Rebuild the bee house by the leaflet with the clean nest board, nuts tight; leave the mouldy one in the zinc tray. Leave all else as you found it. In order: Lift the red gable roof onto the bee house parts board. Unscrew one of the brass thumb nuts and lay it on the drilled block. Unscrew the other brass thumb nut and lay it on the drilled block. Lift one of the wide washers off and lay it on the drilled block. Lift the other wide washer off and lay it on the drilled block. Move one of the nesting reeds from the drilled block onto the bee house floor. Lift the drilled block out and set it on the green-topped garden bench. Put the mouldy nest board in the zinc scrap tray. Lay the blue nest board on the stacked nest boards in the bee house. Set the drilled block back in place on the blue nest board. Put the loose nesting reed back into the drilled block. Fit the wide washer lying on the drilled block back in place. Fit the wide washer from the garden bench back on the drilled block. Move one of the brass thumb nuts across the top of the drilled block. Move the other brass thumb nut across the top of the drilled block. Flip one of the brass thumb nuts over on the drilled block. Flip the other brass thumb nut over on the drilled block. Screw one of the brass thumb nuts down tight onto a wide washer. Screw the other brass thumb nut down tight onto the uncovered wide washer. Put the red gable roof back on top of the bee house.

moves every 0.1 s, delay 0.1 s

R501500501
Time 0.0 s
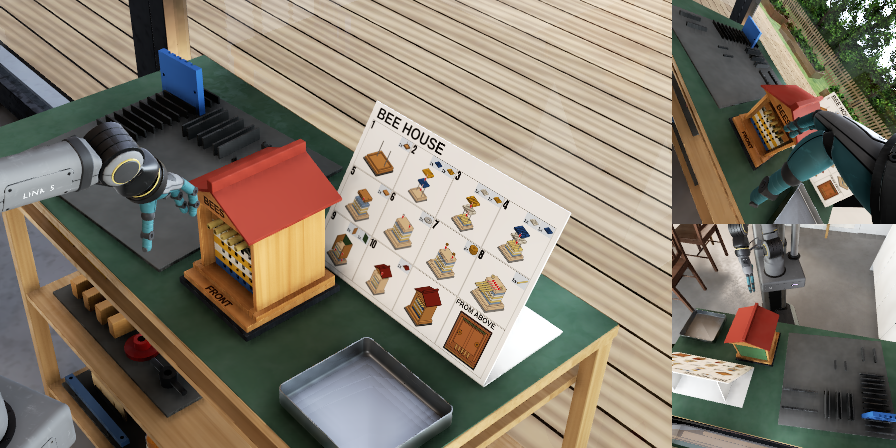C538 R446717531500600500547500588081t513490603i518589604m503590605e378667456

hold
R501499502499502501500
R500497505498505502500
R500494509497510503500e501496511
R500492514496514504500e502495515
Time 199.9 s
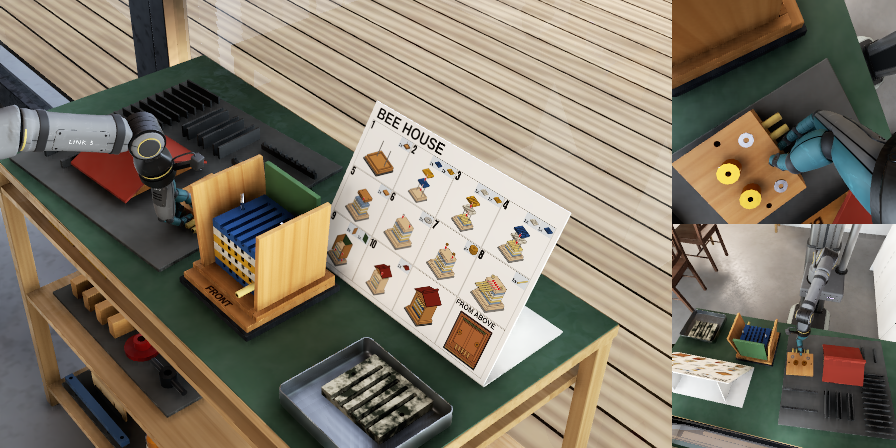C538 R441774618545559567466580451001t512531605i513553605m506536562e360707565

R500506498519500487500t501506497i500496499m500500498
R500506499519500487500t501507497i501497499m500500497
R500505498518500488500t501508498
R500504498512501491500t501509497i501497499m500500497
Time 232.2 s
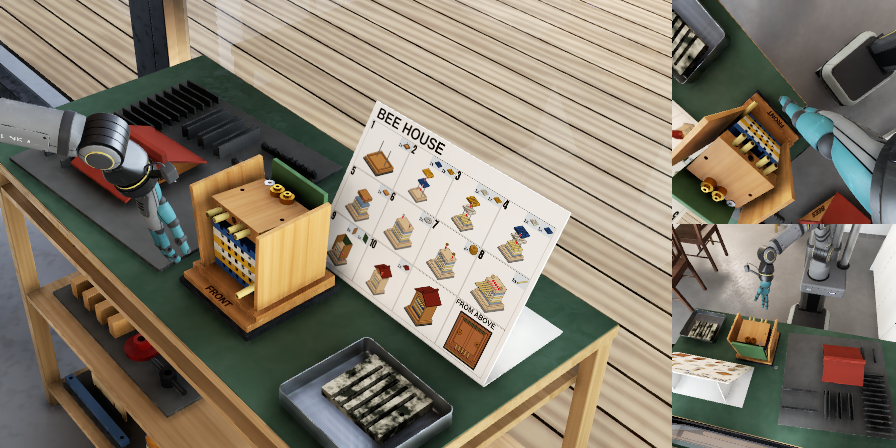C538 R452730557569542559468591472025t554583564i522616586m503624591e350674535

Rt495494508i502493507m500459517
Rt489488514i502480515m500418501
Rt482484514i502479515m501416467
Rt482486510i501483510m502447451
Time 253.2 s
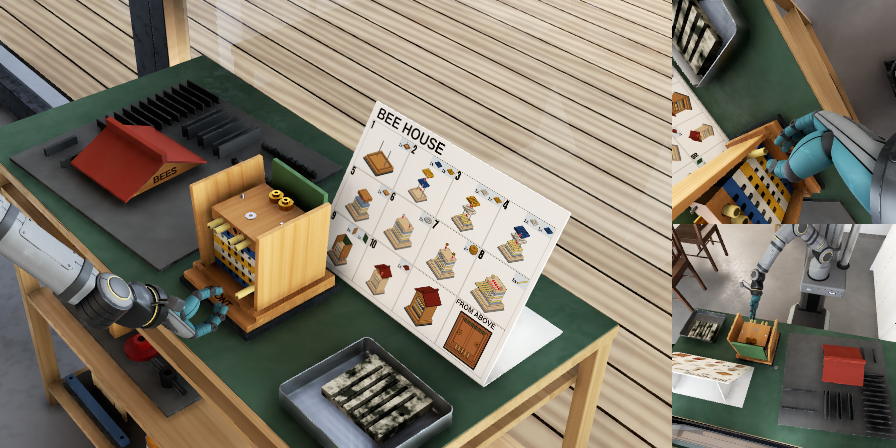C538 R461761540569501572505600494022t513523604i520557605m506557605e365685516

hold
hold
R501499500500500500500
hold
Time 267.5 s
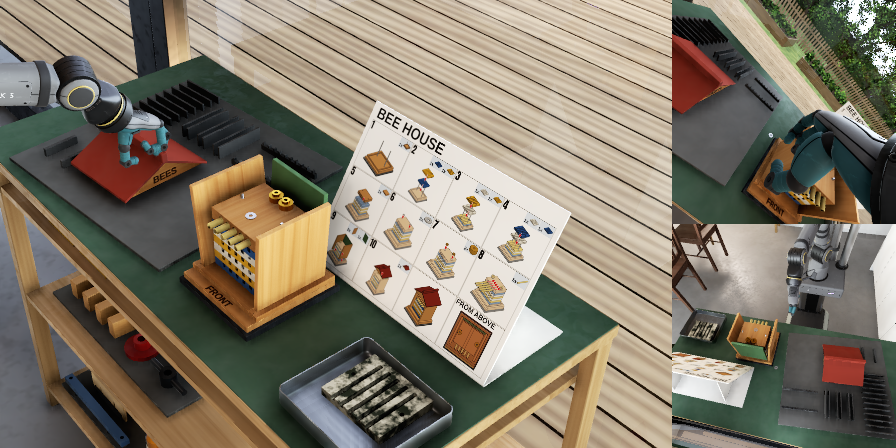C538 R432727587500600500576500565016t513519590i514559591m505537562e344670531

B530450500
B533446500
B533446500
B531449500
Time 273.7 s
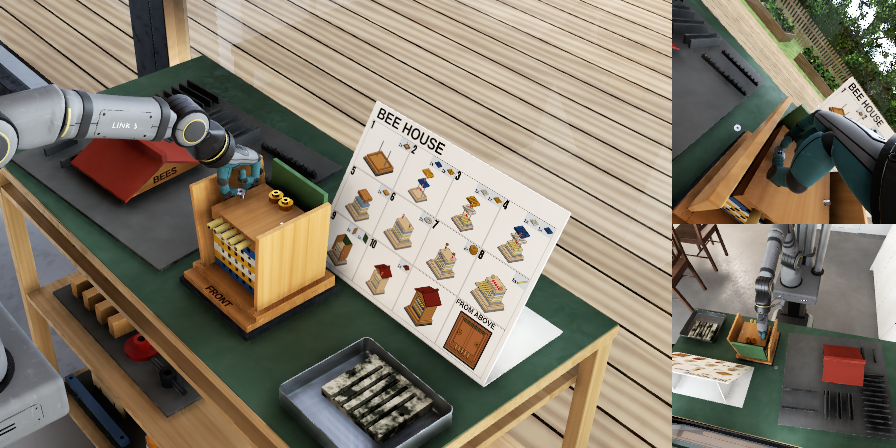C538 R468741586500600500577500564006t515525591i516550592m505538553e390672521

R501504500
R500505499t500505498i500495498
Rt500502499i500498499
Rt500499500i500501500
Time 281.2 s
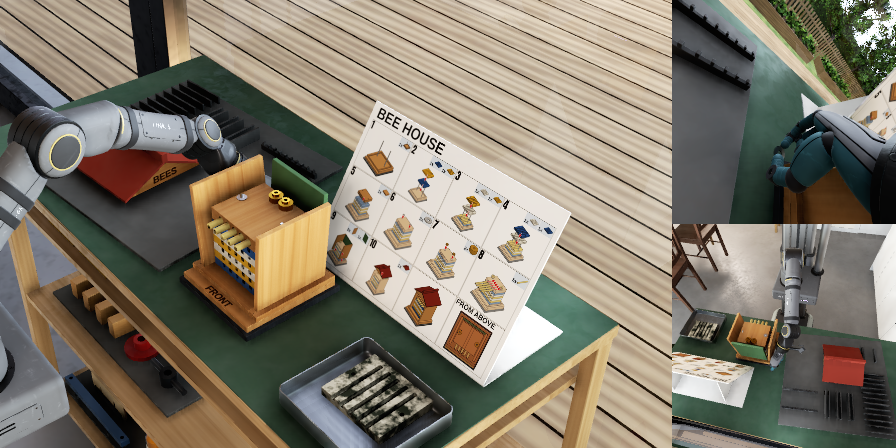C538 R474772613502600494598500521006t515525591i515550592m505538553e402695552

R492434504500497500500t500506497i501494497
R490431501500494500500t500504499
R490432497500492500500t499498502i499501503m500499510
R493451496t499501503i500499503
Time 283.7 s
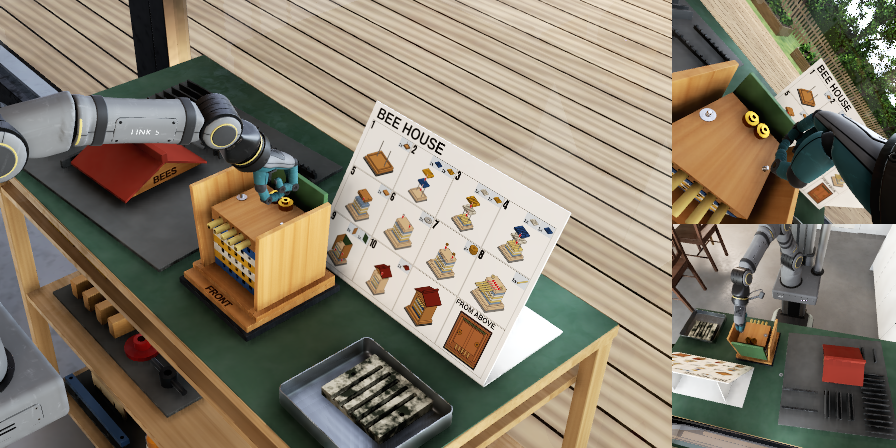C538 R485734567504600495577500564000t515533590i516543591m506537557e395673517

hold
hold
Rt500501499
hold
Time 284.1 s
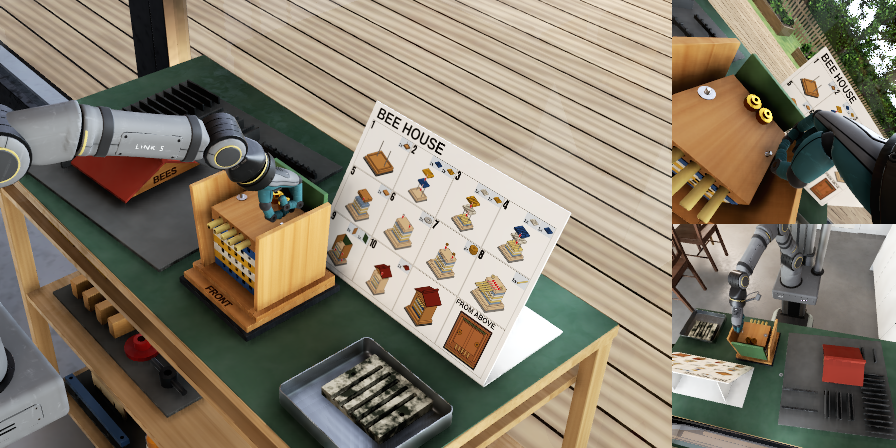C538 R486738564504600495577500564000t515534590i516543591m506537557e396674516

R500495502i500499499
R497484509t500496500i500505500m500500501
R493474521500501500500t499489502i498513501m500500504
R488472540500502500500t499486502i498516501m500500505
R484476557500504500500t499489500
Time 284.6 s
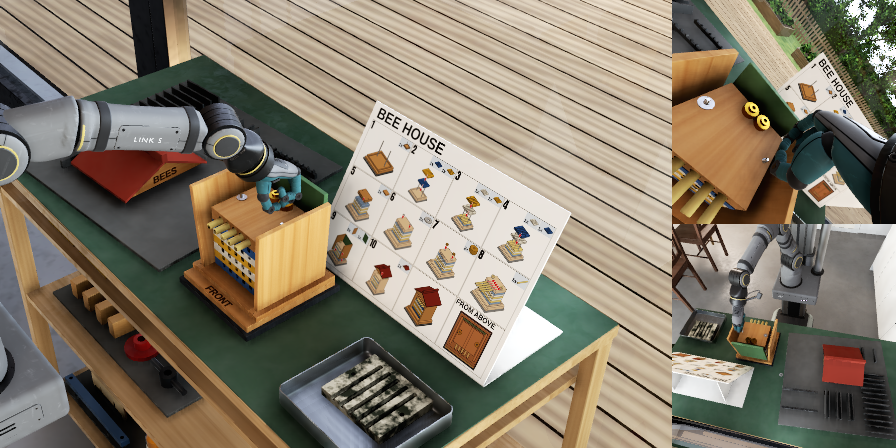C538 R485734567504600495577500564000t514530590i516547591m506537559e395673517

R481482569500505500500t500494499
R481488574500506500500
R483493576500506500500
R486501576500506500500
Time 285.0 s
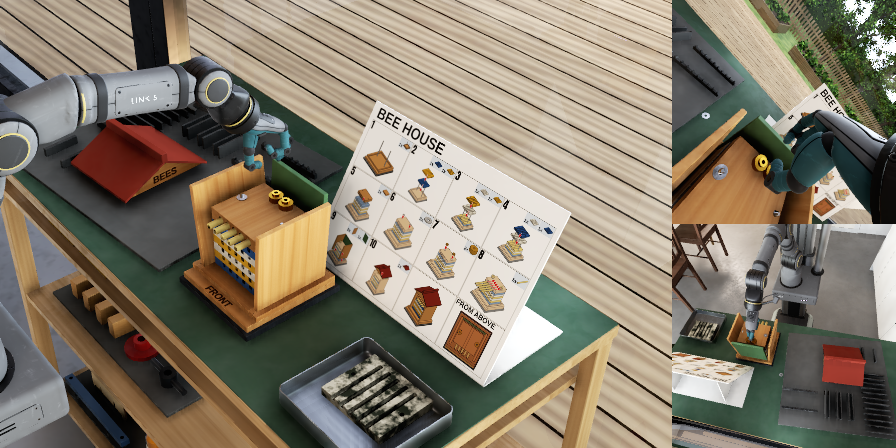C538 R479727589504600494580500560016t514519591i514559592m506537562e396675526

R489513573500505500500
R492528565501505500500
R496548548
R500563530
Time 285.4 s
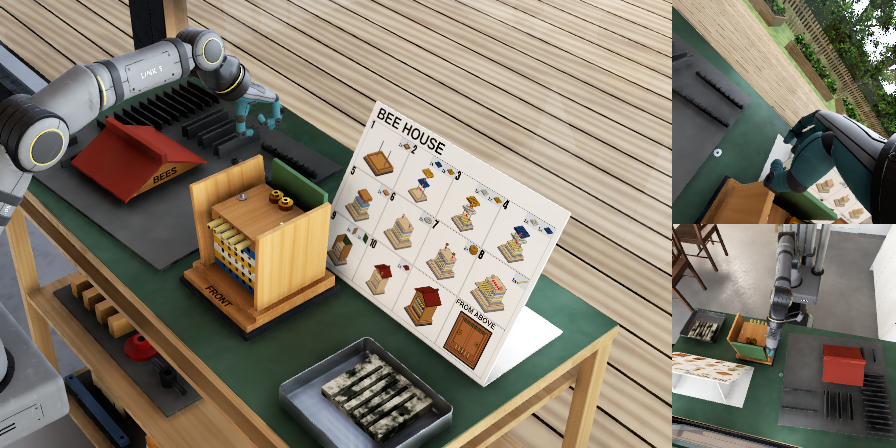C538 R474730615503600494584501554016t514519590i514560592m506537562e401686542

R502570517
R503570510502500500500
R502565505
R502559500
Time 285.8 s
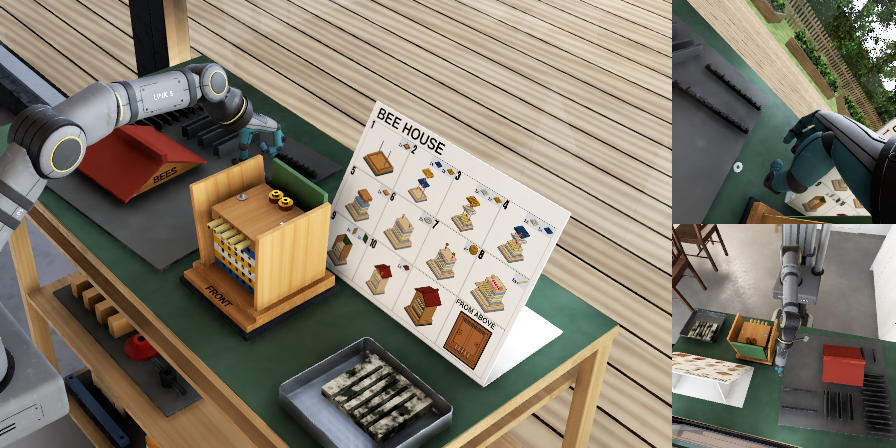C538 R474753624503600495585501553016t514519590i514560592m506537562e404694550

R501552497
R501543497
R501526498
hold
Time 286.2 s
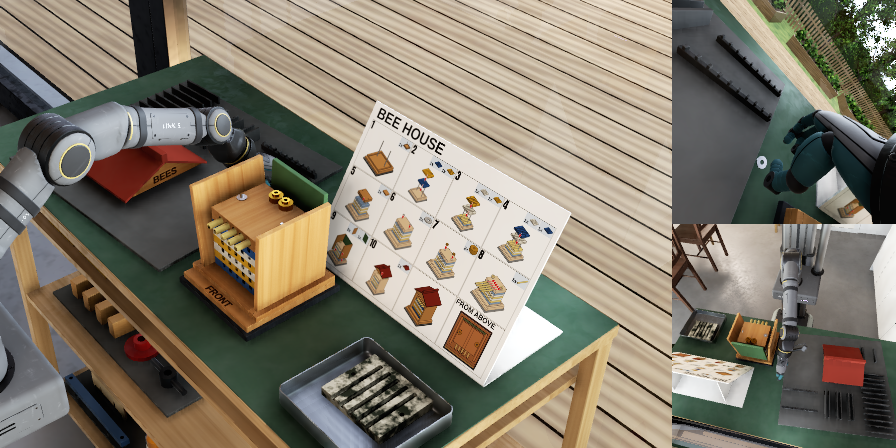C538 R475772624502600496585500553016t514519590i514560592m506537562e405699553

hold
hold
hold
R502509497
R503518496
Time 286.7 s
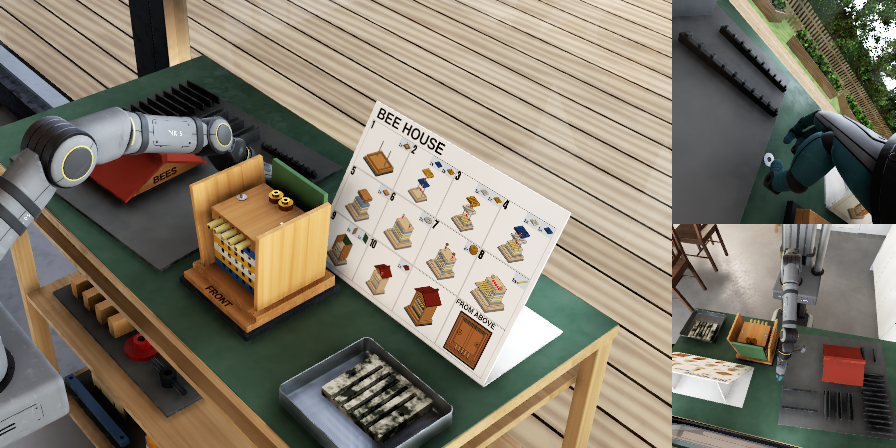C538 R475775624503600496585500553016t514519590i514560592m506537562e406700553

R503523496
R501518498
R500510499
hold
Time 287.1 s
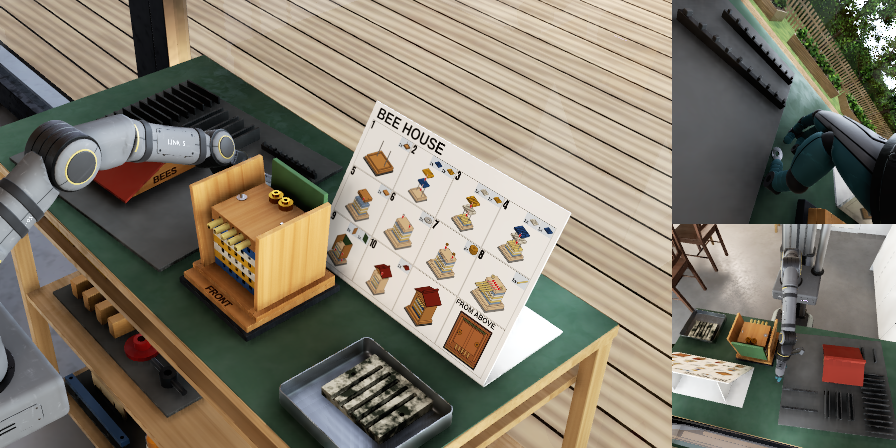C538 R476782623502600496585500553016t514519590i514560592m506537562e407703554

hold
Rt500503500i500497500
Rt500505500i500495500
R500501499
Rt501503500i501495500
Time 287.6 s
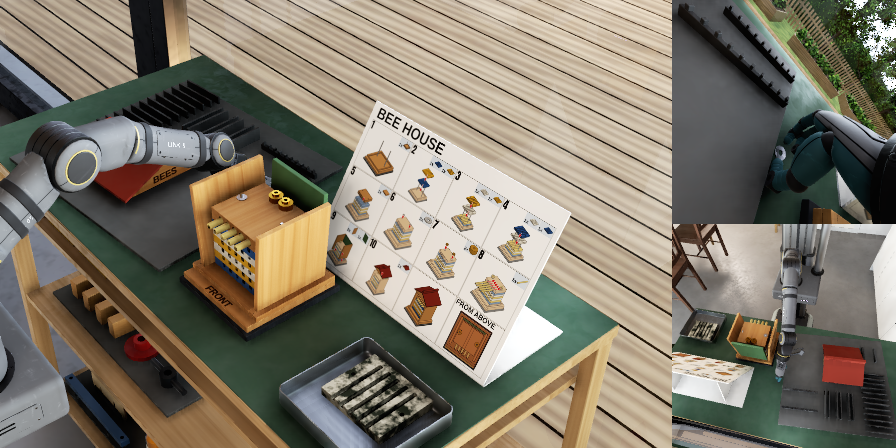C538 R476782623503600496585500553013t514521591i514557591m506537562e407703555

Rt501502500i501495500
hold
Rt500502500i500496501
Rt500503500i500496501
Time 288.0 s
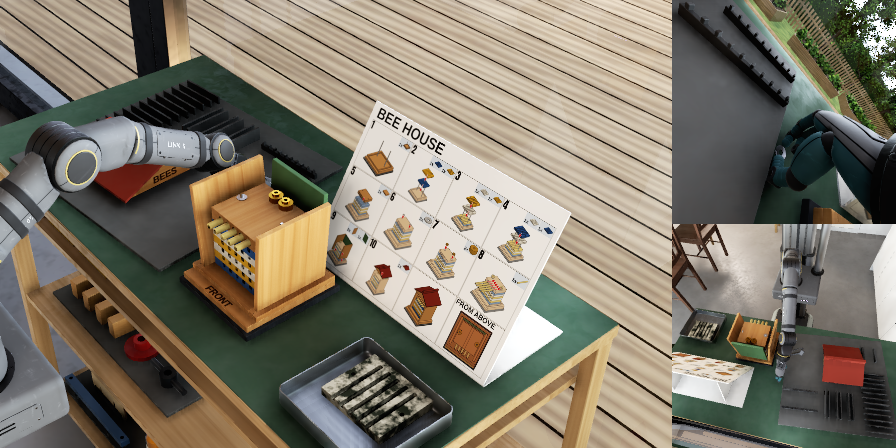C538 R476783623503600496585500553007t515525591i515552591m506537562e407703555

Rt500499500i499500500
Rt500501498i500498498m500500499
Rt500503497i501496497m500500497
R501498499
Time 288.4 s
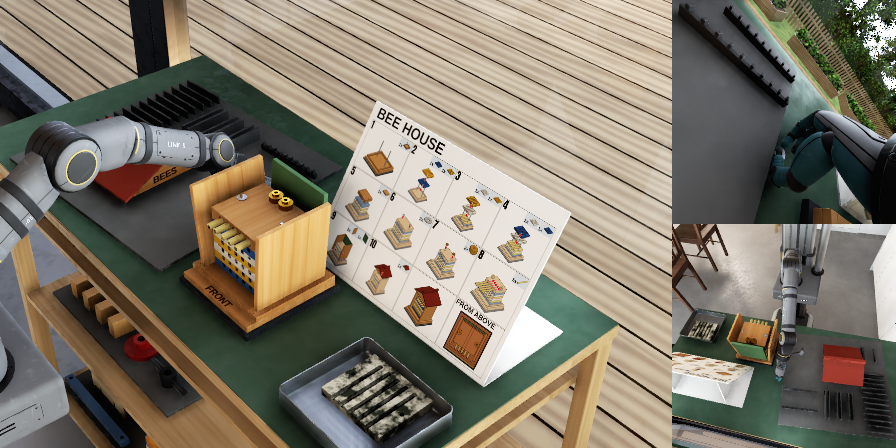C538 R476782623503600496585500553007t515525591i515551591m506537562e407703555

R501496500t501504499i501496499m500500497
R501493500m500500497
R500491500t500504498
Rt500505498i501495498m500500497
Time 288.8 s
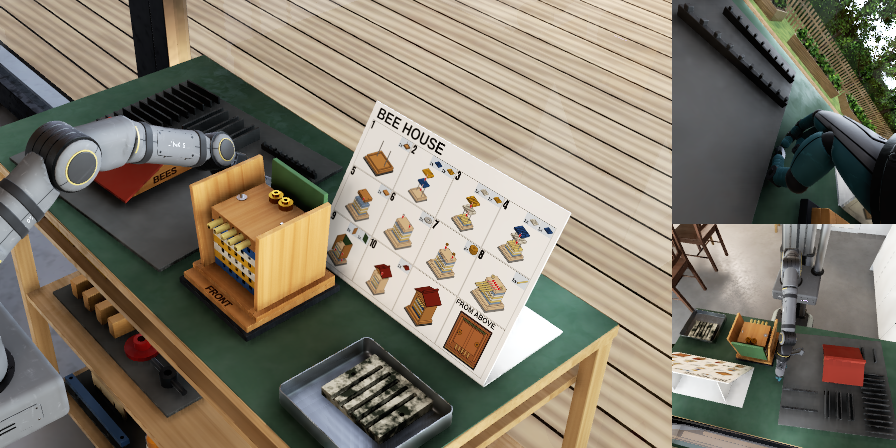C538 R476782623503600496585500553006t515525591i515551591m506537559e407703555

R500496499
hold
Rm500500498
hold
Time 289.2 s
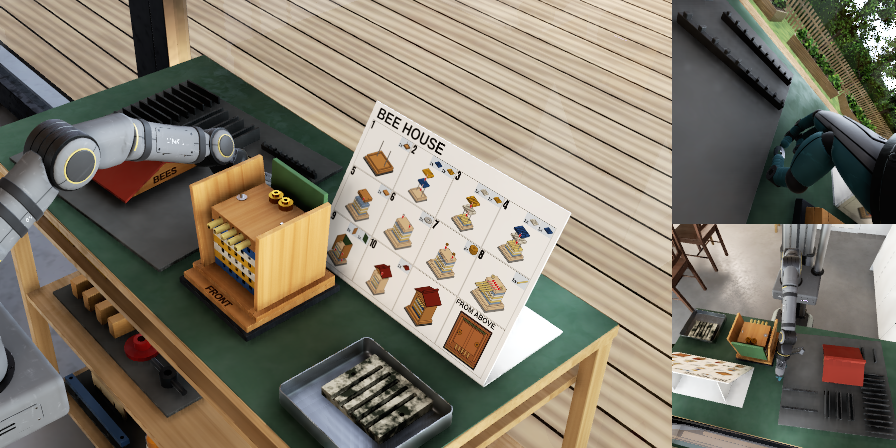C538 R476780623503600496585500553006t515525591i516550592m506537555e406702554

R500498500
R500488500m500501498
R500477501
R499466501
R499460501e498486490
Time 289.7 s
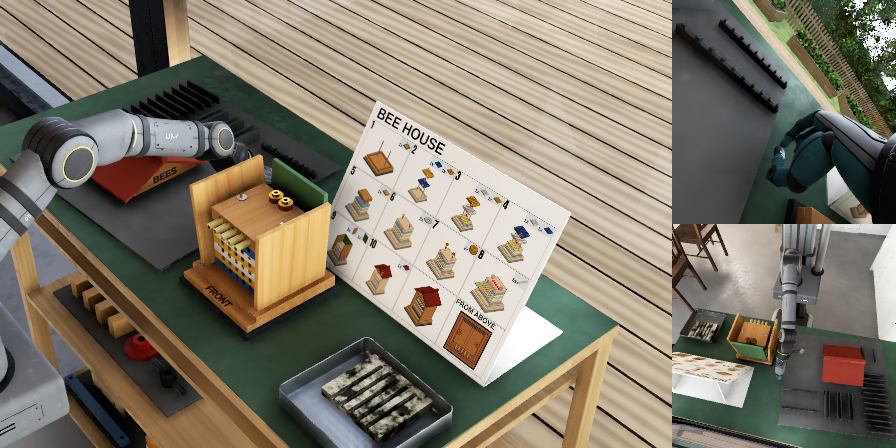C538 R476775623503600496585500553007t515525591i516550592m506538553e406701553

R498455498e497483488
R498452495
R498449493
R498448493
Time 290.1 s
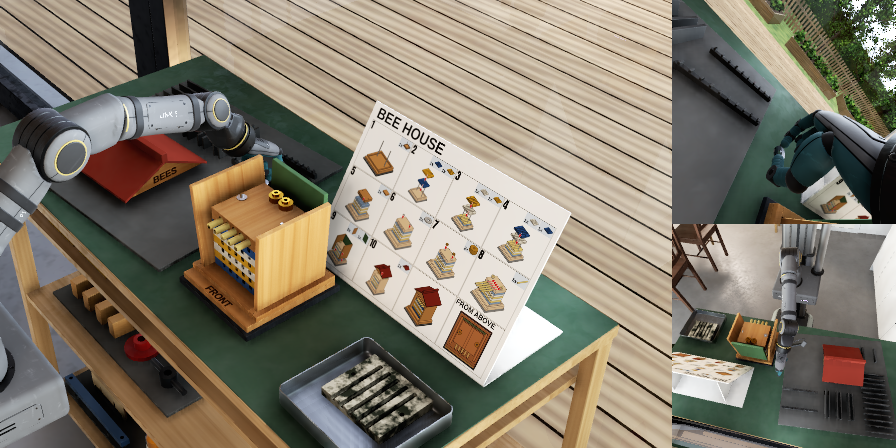C538 R475760622503600496585500553007t515525591i516550592m506538553e405695550

R498448492
R497449491
R498450488
R499453483499499500500
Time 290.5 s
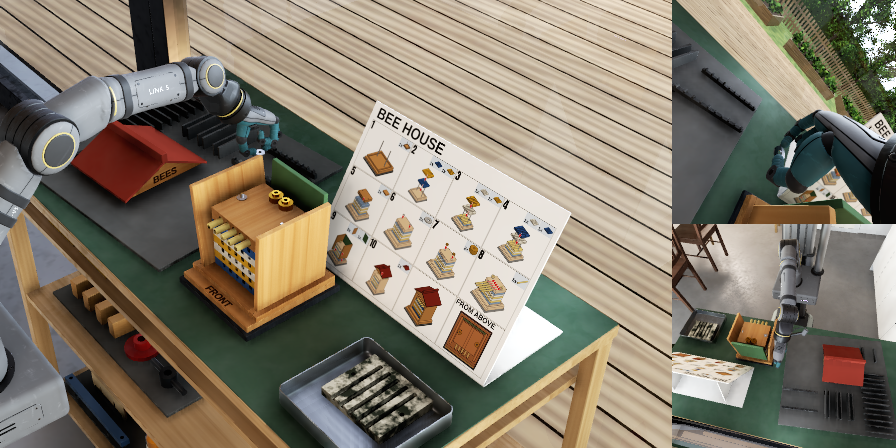C538 R474742620503600496585500553007t515525591i516550592m506538553e402689545

R501461473499498500500
R503471462500497500500
R505483454500497500500
R506492450500496501500
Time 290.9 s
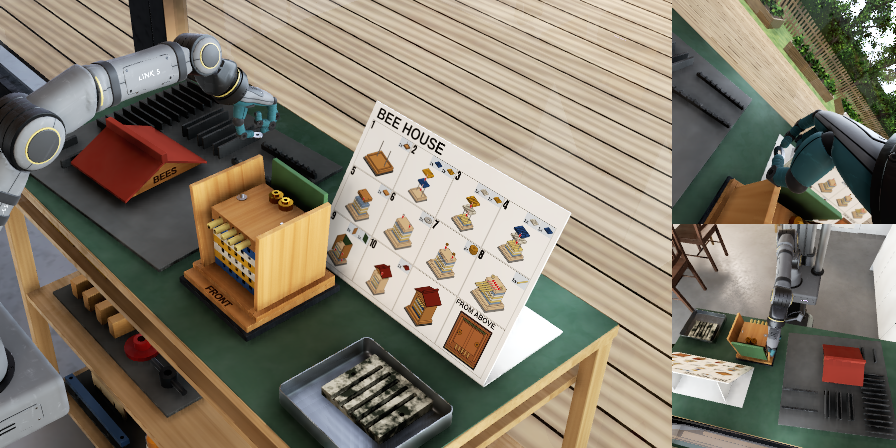C538 R474729610503600496583499555007t515525591i516550592m506538553e400683539

R508498449499496501500
R510501449500496501500
R513503449500496500500
R515505450500496500500
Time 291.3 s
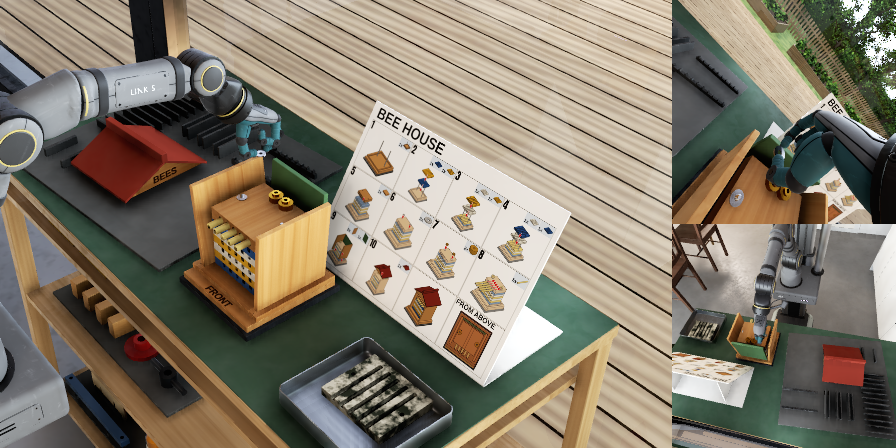C538 R477728592503600496581500559007t515525591i516550592m506538553e396676528

R516507451500496500500
R516509452500497501500
R515511457500497501500
R513514463
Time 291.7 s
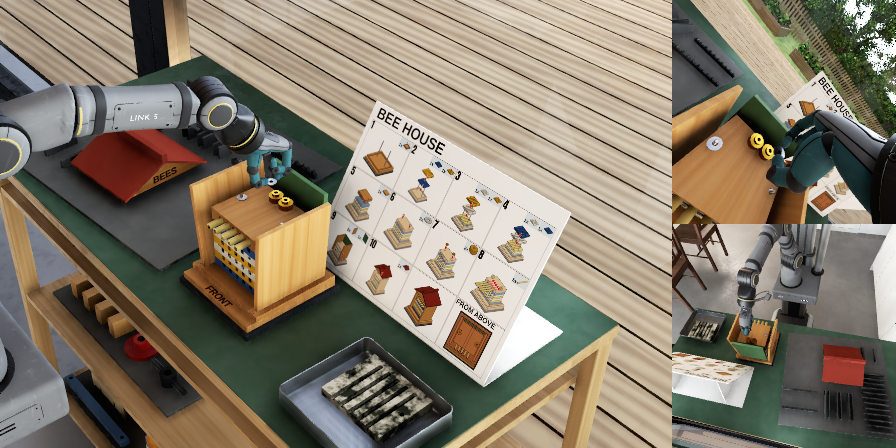C538 R482731575503600496578500563007t515525591i516550592m506538553e395674520

R510518471499498500500
R507520479
R504516488
hold
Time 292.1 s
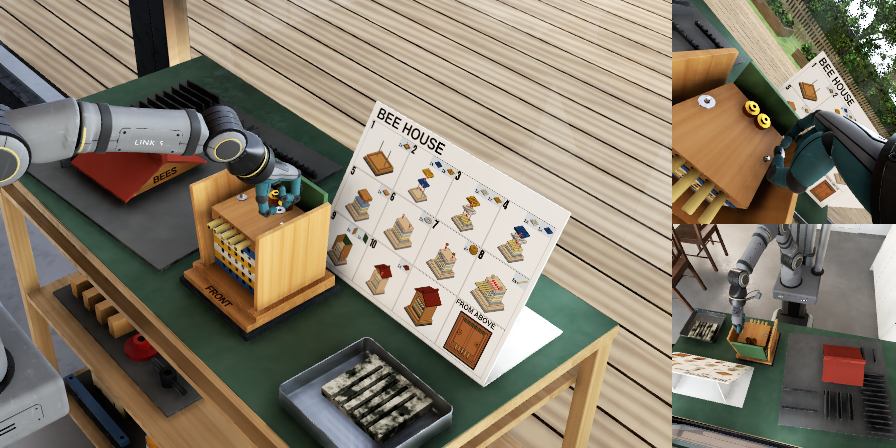C538 R486737565503600496576500564007t515525591i516550592m506538553e396674517

R501502499
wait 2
R500504502
R499508503
R499509503
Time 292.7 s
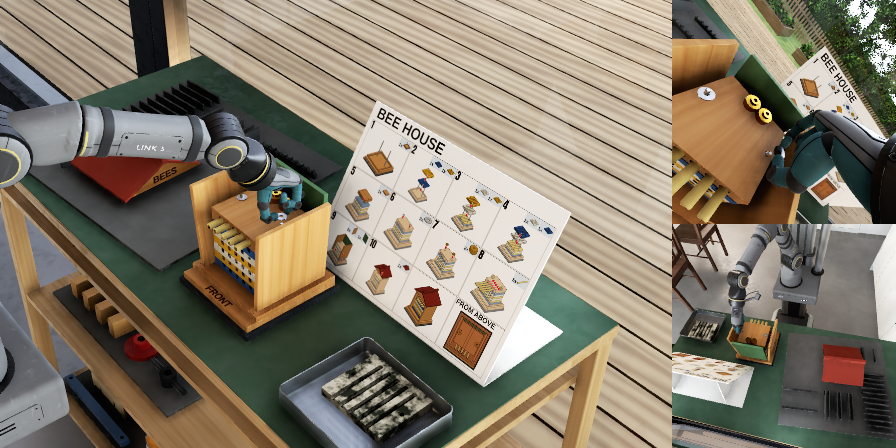C538 R486738564503600496577500564007t515525591i516550592m506538553e397674516

R500507501
R500505500
R500504500
R500504500
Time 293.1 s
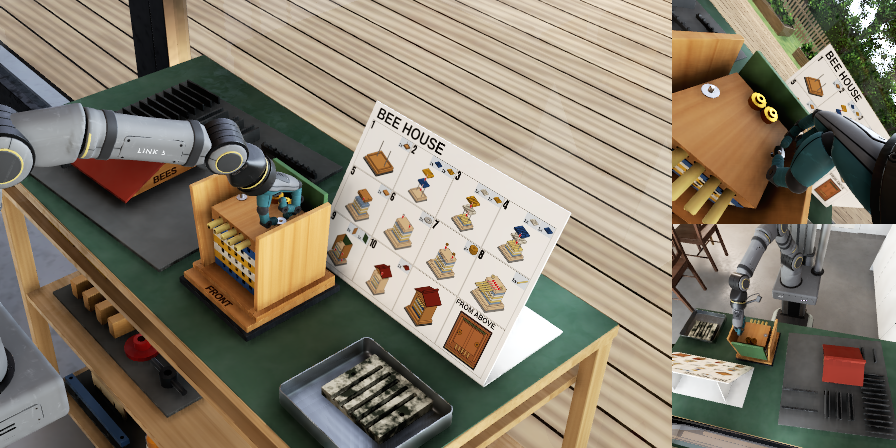C538 R486741565503600495577500564007t515525591i516550592m506538553e397674517

R500504500
R501504500
R500504500t500503499i500496498
Rt500501500i500498500
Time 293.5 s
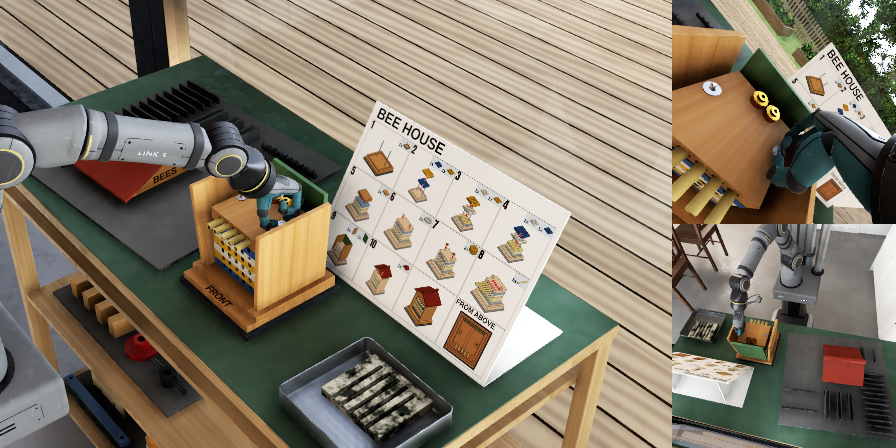C538 R486742565503600496577500564006t515525590i516550592m506538553e398675517

R500502500t500499500i500501500
Rt500498500i500502500
Rt500497500i500503500
Rt499494500i499507500m500499503
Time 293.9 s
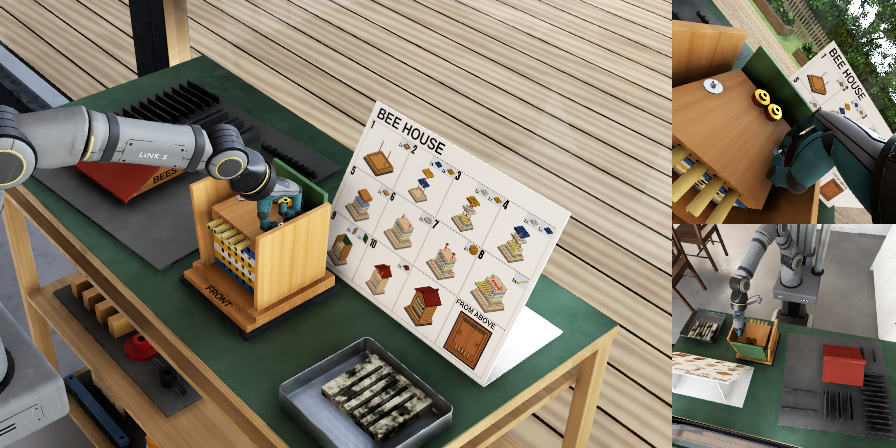C538 R486743565503600496577500564007t515525590i516551592m506538553e398675517

Rt499497500m500499506
Rm500498506
R500498500t500499500i499503500m500500506
R500490500
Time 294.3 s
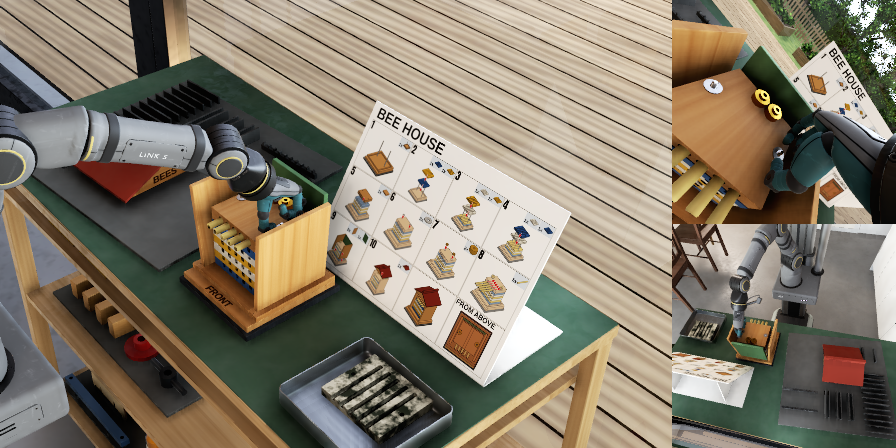C538 R486743565503600496577500564014t514521590i515557592m506536558e398675517

R500481500501500500500m500501503
R499474500503500502500t500499500
R498473500504500503500
R499481499504500503500
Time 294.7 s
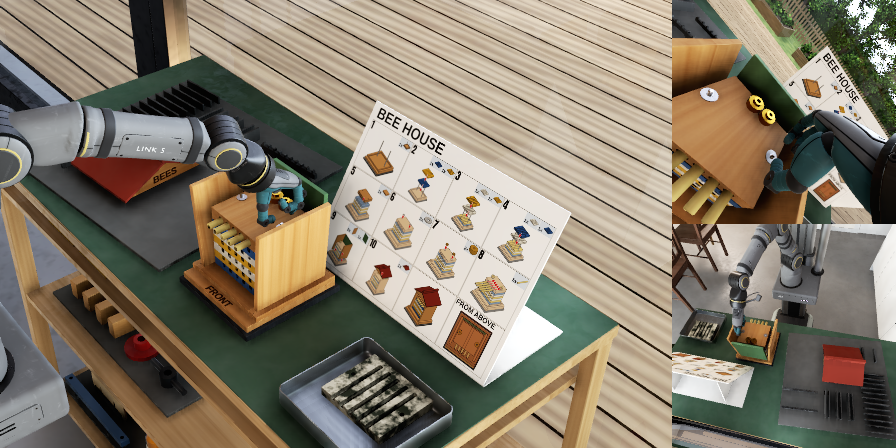C538 R486738565503600497577500564016t514520590i514559592m506537562e397674516

R500490499
hold
hold
hold
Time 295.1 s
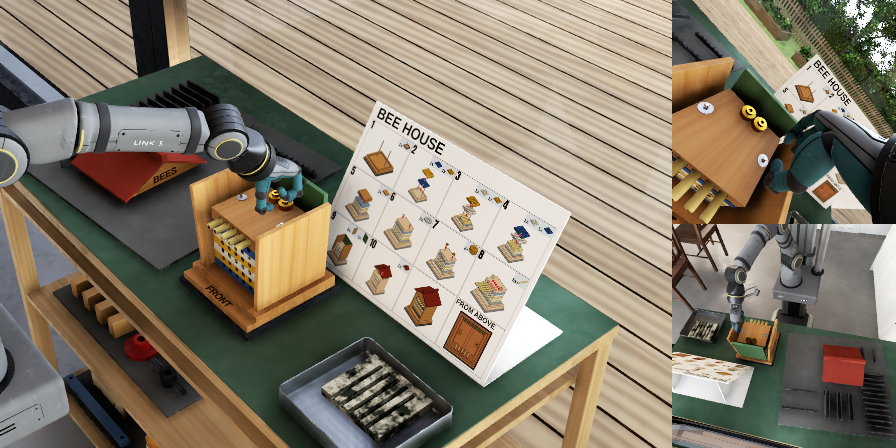C538 R485733565500600500577500564016t514519590i514559592m506537562e396674516

Rt500499501i500501501
Rt500495507i499507508
Rt500485513i498518513
Rt500475512i499524511
Rt500475506i500520504
Rt499483501i501512499
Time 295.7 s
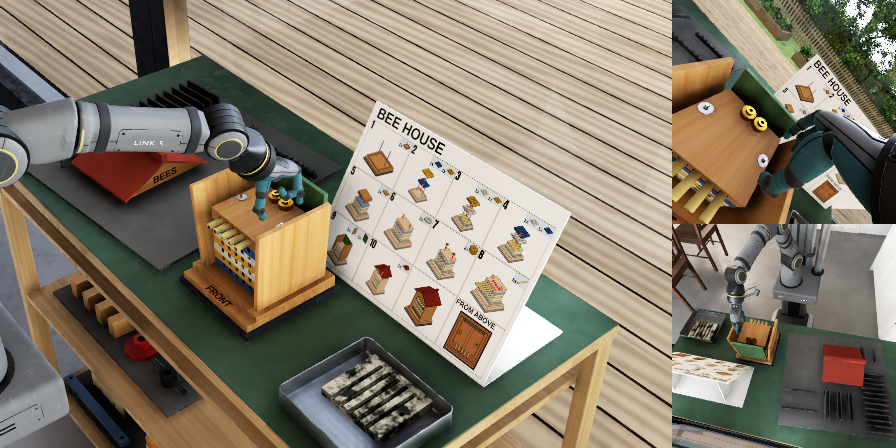C538 R485733565500600500577500564045t514501604i512581605m506537562e396674516

hold
hold
Rt499500500
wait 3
R500500503500497500500t500505501i500494500
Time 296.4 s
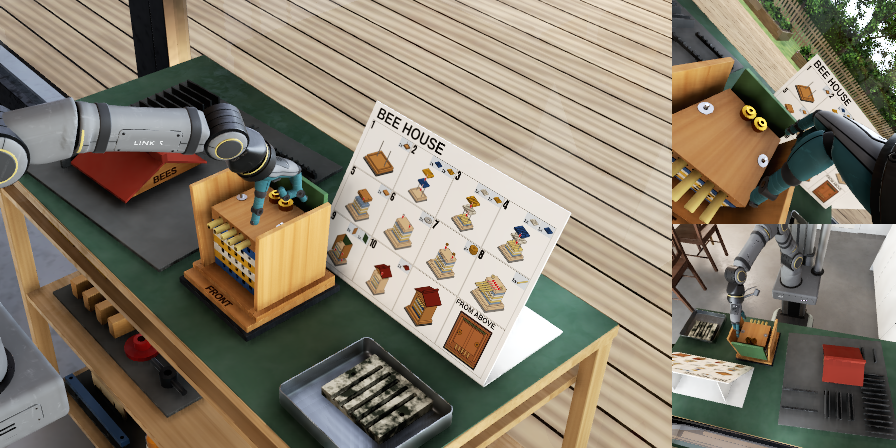C538 R485733565500600500577500564059t513490603i513586605m506537562e396674516

R500500505500494500500t500511501i500488500
R501499508500491500500t500511501i500488500
R501499509500489500500t500513500i500489500
R501499510500487500500t500511500i500487500
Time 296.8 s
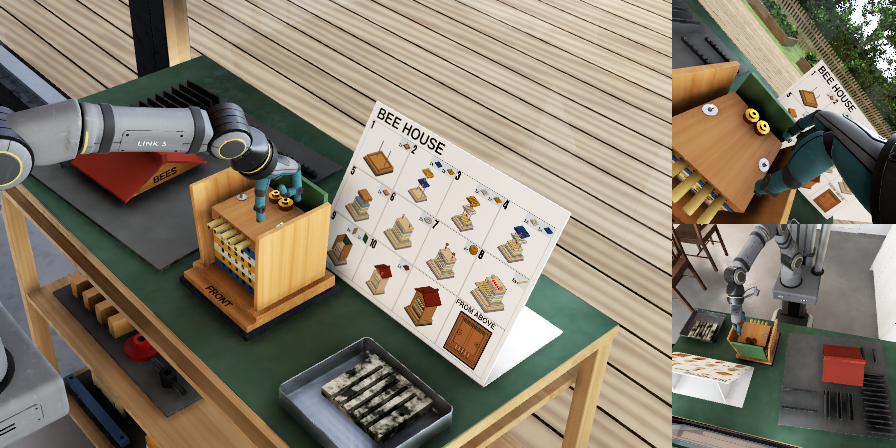C538 R485733567500600500572500570043t513500605i513575605m506537562e397674516

R500499511500486500500t500512500i500488500
R500499512500486500500t500512500i500495500
R500499513500486500500t500499500
R500499512500485500500t500502500i500495500m500500499
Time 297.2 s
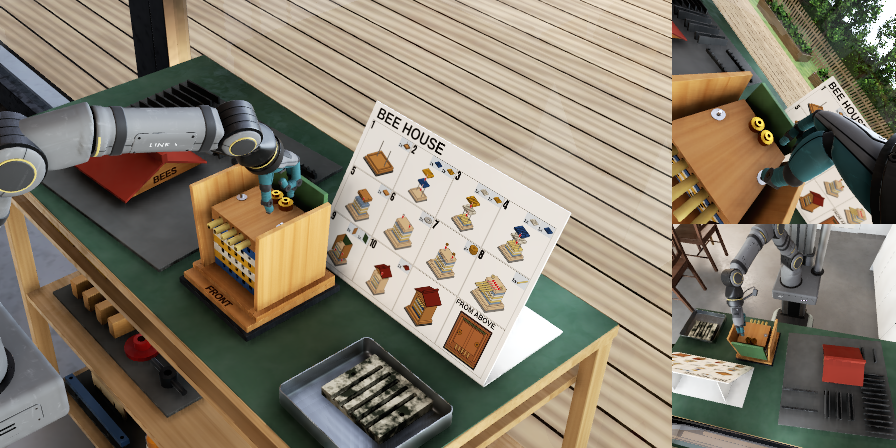C538 R485733571500600500559500581024t513513605i513563605m506537562e401676515

R500498512500485500500t500499500i500498500m499500500
R500499511500486500500t500504500
R501499511500487500500t500501500i500499500m500500501
R500499510501489500500t500505499i500495499m500499500
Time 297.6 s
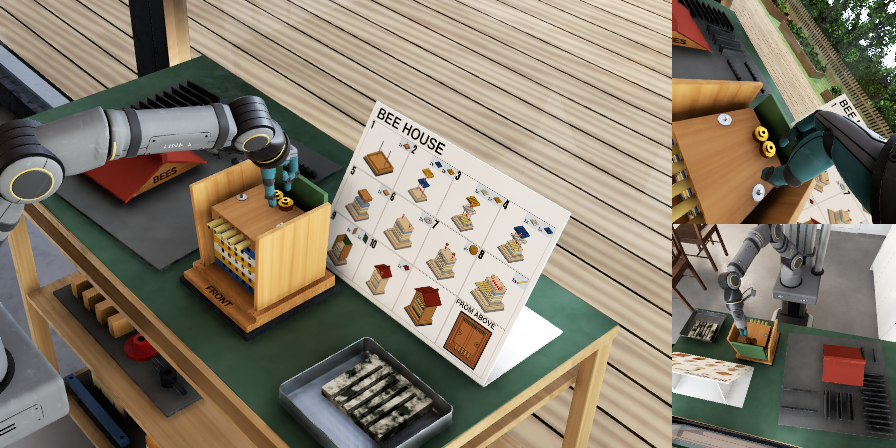C538 R485732575500600499544500590023t513513605i513562605m505537562e406679516

R500499508501491501500t500502500i499500500
R500499504500494500500t500503500i500499500
R500499502500497500500i500503500m500500501
R500500500i500502500
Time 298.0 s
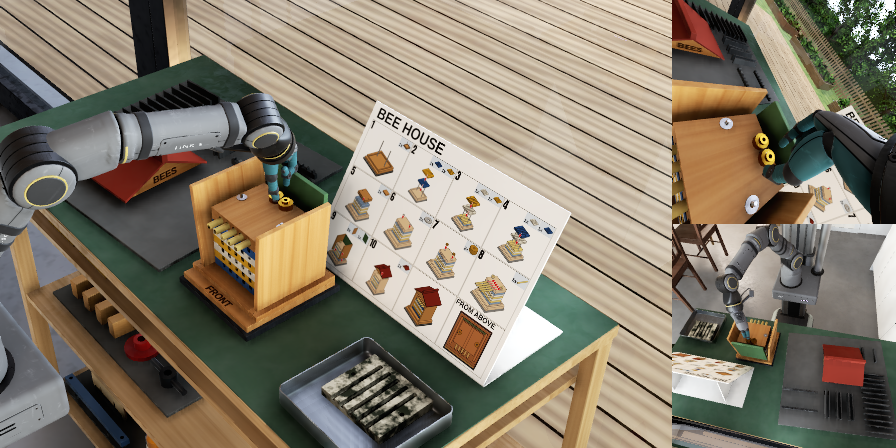C538 R485732578500600500534500594019t513516605i513560605m505536562e409682516

R500500500
hold
R501501501
R504509503
R506517504
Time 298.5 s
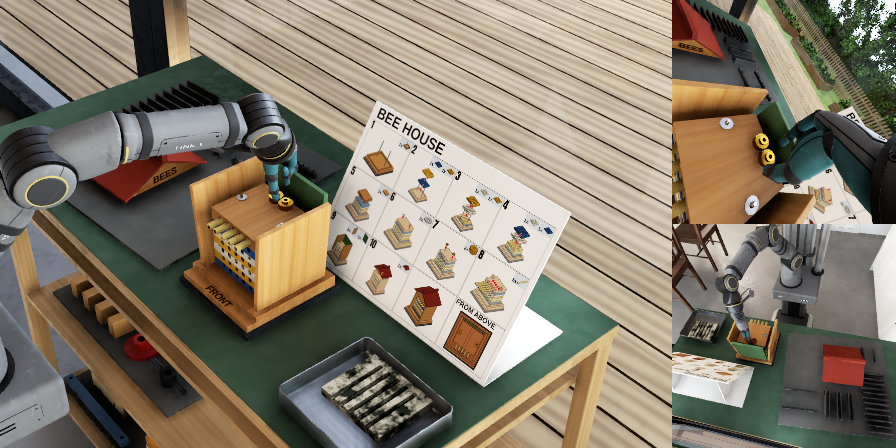C538 R485732578500600500534500594019t513517605i513562605m505536563e410682516

R506522504
R503520502
R501513500
hold
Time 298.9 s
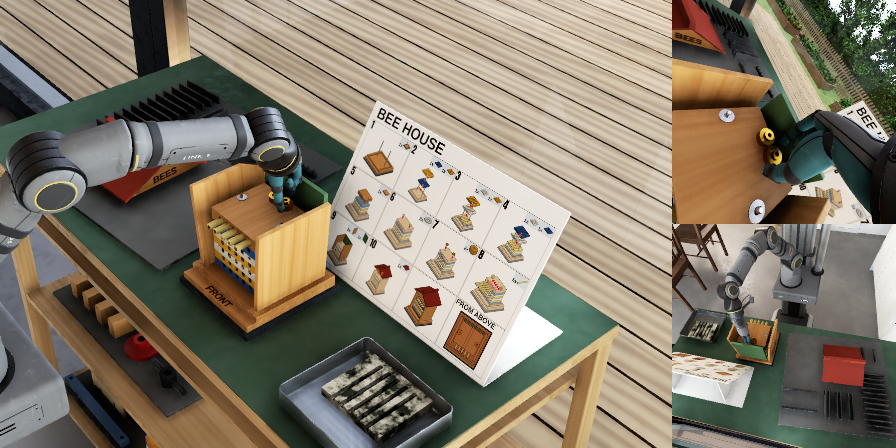C538 R487739579500600500534500594019t513517605i513562605m505536563e412685517

hold
Rt500503500i500498500
Rt500505500i500496500
Rt500505500i500496500
Rt500505500i500496500
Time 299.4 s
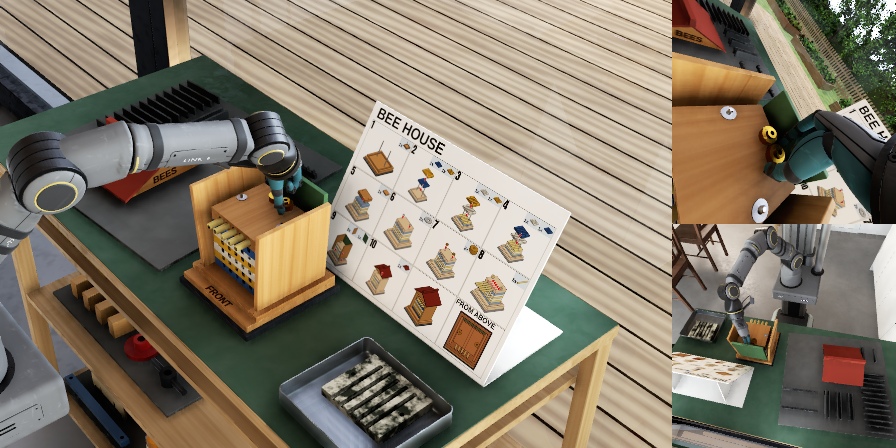C538 R487740579500600500534500594015t513520605i513560605m505536563e412685517

Rt500505500i500496500
Rt499500500i500496500
Rt499503499i500497499m500500499
Rt500509497i501491497m500500498
Rt502516495i502486496m500500497
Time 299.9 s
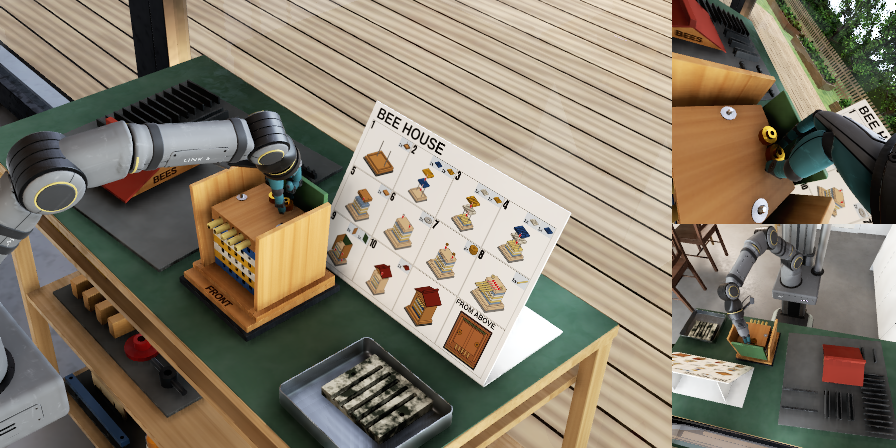C538 R487740579500600500534500594012t513522605i513557605m505536563e412685517

Rt502516495i502486496
Rt502516495i502486496m500500497
Ri502485496m500500497
hold
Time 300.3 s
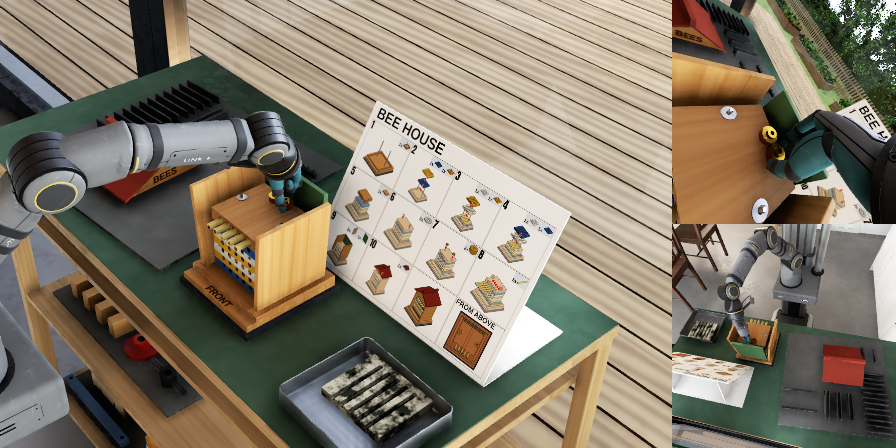C538 R487740579500600500534500594009t513524604i513556605m505536560e412685517

Rm500500497
Rt502512496i502487496
Rt501507498i501492498m500500497
R500499500t501506499i501494498
